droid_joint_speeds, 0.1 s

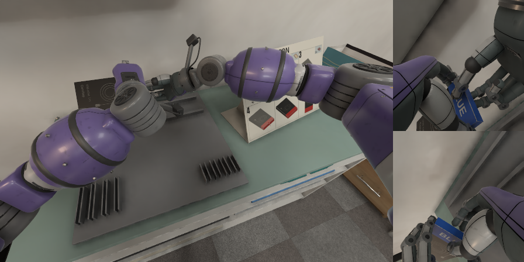R joints 101 45 -83 97 97 -27 115, 593 5 219, 7 100 1, 61 -4 -79, 27, tips 15 26 124, 24 68 125, 6 68 125, -10 40 66. L joints 83 19 -66 114 -15 -96 56, 590 25 221, 61 23 -75, -78 7 -62, 81, tips 16 0 125, 23 -96 126, 6 -96 126, -10 -44 56. Torso joints 412. Base. Head -19 49. Camera 166 -25 489, 62 -21 -76, -32 -95 0

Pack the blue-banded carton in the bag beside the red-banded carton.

[0.01, -0.05, -0.02, -0.01, -0.08, 0.01, 0.09, 0.72, 0.000, 0.000, 0.000, 0.000, 0.000, 0.000, 0.000, 0.000, 0.000, 0.000, 0.000, 0.000, 0.00, 0.00, 0.00, 0.00, 0.00, 0.00, 0.00, 0.32, -0.015, 0.009, 0.001, 0.000, 0.000, 0.000, 0.000, 0.000, 0.000, 0.000, 0.000, 0.000, 0.000, 0.000, 0.000, 0.00, 0.00, 0.00]
